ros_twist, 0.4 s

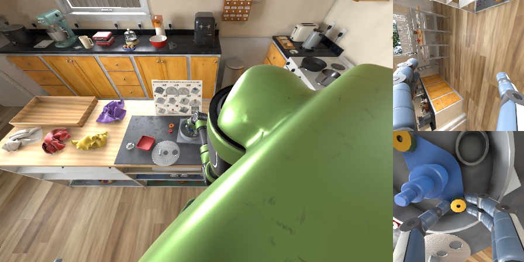R 431 -491 71, -2 1 -100, -100 -2 2, 25, tips 0 -22 145, 12 20 146, -12 21 147. L 408 408 267, 71 41 -57, -49 -28 -82, 126, tips 0 75 145, 12 -74 147, -12 -74 147. Base. Head -54 56. Camera 74 -58 922, 33 -45 -83, -81 -59 0

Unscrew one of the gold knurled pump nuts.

right_twist: {linear: {x: 0.001, y: 0.000, z: 0.002}, angular: {x: 0.00, y: -0.02, z: -0.57}}
right_gripper: {position: 0.028}
right_thumb: {thumb_x: 0.000, thumb_y: -0.002, thumb_z: 0.000}
right_index: {index_x: 0.000, index_y: 0.003, index_z: 0.000}
right_middle: {middle_x: 0.000, middle_y: 0.000, middle_z: 0.000}
left_twist: {linear: {x: 0.001, y: 0.001, z: -0.001}, angular: {x: 0.00, y: 0.00, z: 0.00}}
left_gripper: {position: 0.126}
left_thumb: {thumb_x: 0.000, thumb_y: 0.000, thumb_z: 0.000}
left_index: {index_x: 0.000, index_y: 0.000, index_z: 0.000}
left_middle: {middle_x: 0.000, middle_y: 0.000, middle_z: 0.000}
cmd_vel: {linear: {x: 0.000, y: 0.000}, angular: {z: 0.000}}
head: {pan: 0.00, tilt: 0.00}
